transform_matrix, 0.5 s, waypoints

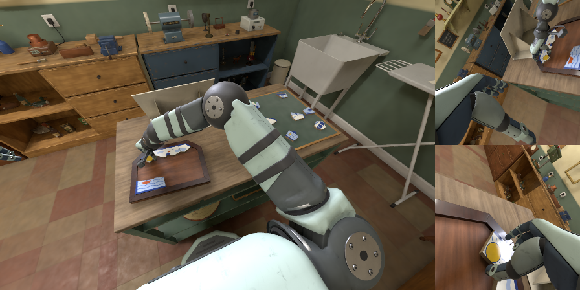R 557 124 33, 6 1 -100, 78 62 5, 36, tips 13 6 105, 13 72 105, 5 36 61, -8 34 54. L 424 378 274, 1 0 -100, -87 50 -1, 81, tips 13 10 103, 18 -89 104, 3 -90 105, -11 -90 102. Base. Head -21 53. Camera 121 -26 564, 56 -22 -80, -37 -93 0
right matrix: -0.617 0.785 0.058 0.557 0.787 0.617 0.012 0.124 -0.027 0.052 -0.998 0.033; gripper: 0.036; thumb: 0.013 0.006 0.105; index: 0.013 0.072 0.105; middle: 0.005 0.036 0.061; ring: -0.008 0.034 0.054
left matrix: -0.499 -0.867 0.008 0.424 -0.867 0.499 -0.002 0.378 -0.003 -0.008 -1.000 0.274; gripper: 0.081; thumb: 0.013 0.010 0.103; index: 0.018 -0.089 0.104; middle: 0.003 -0.090 0.105; ring: -0.011 -0.090 0.102
base: 0.000 0.000 0.000
head: -0.375 0.919

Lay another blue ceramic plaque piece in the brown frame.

right matrix: -0.617 0.785 0.058 0.556 0.787 0.617 0.011 0.097 -0.027 0.052 -0.998 0.074; gripper: 0.038; thumb: 0.013 0.005 0.105; index: 0.013 0.074 0.105; middle: 0.005 0.036 0.062; ring: -0.008 0.034 0.055
left matrix: -0.496 -0.868 0.007 0.423 -0.868 0.496 0.002 0.377 -0.005 -0.005 -1.000 0.274
base: 0.000 0.000 -0.001
head: -0.376 0.919
